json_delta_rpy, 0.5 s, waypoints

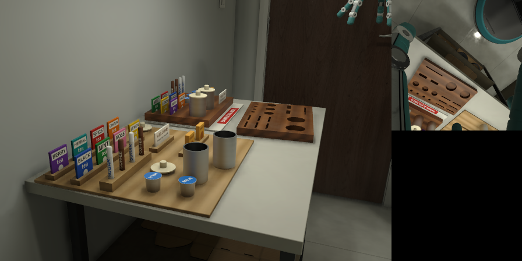R 479 -160 1130, 0 0 -100, 0 100 0, 158, tips 0 -90 147, 113 -36 129, 53 73 147, -53 73 147, -113 -36 129. Base. Camera 279 1120 1174, 52 -79 -33, -83 -56 1

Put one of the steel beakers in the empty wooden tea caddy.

{"arm": {"position": {"x": 0.6, "y": 0.2, "z": -117.9}, "rotation": {"roll": 0.0, "pitch": -0.1, "yaw": 0.0}, "thumb": {"thumb_x": 0.0, "thumb_y": 0.1, "thumb_z": 0.0}, "index": {"index_x": -0.1, "index_y": -1.0, "index_z": 0.1}, "little": {"little_x": 0.1, "little_y": -1.0, "little_z": 0.1}}}
